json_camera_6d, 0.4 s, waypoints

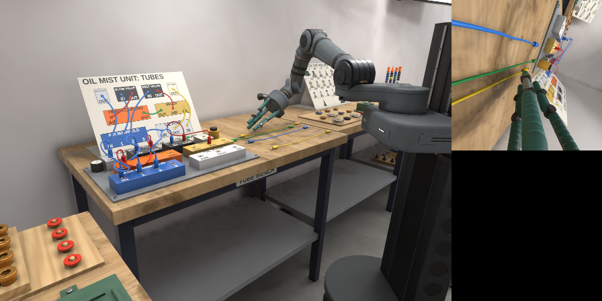R 114 -110 1287, -69 65 -34, 33 -14 -93, 28. Base. Camera 1184, 0 -94 -33
{"arm": {"position": [0.114, -0.110, 1.287], "rotation": [0.651, 0.750, 0.112, 0.325, -0.143, -0.935], "gripper": 0.028}, "base": [0.000, 0.000, 0.000]}

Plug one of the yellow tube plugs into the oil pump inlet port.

{"arm": {"position": [0.078, -0.087, 1.263], "rotation": [0.653, 0.749, 0.114, 0.325, -0.141, -0.935], "gripper": 0.028}, "base": [0.000, 0.000, 0.000]}
